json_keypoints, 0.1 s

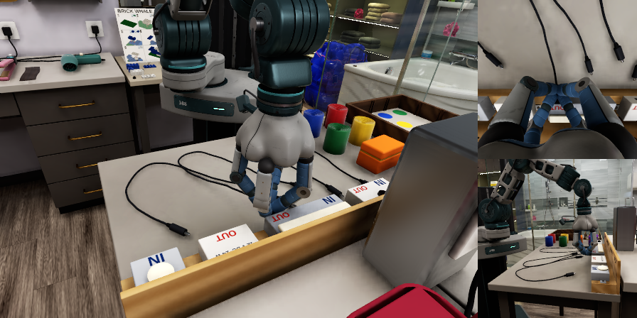R 544 299 57, 3 2 -100, 5 100 2, 5, tips 0 -11 153, 9 0 153, 0 13 156, -14 0 156. Base. Camera 908 334 360, -83 -20 -53, -26 96 5
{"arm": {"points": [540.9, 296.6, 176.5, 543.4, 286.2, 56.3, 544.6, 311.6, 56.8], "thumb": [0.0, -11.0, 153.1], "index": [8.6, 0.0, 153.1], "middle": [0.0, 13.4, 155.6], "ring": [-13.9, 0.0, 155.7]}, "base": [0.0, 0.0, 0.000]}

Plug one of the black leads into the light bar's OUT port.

{"arm": {"points": [545.1, 300.9, 176.3, 549.4, 294.6, 56.1, 550.3, 314.6, 56.8], "thumb": [0.0, 2.1, 145.0], "index": [-14.5, 0.0, 137.0], "middle": [0.0, -15.7, 135.5], "ring": [16.0, 0.0, 135.6]}, "base": [-0.1, 0.0, 0.000]}
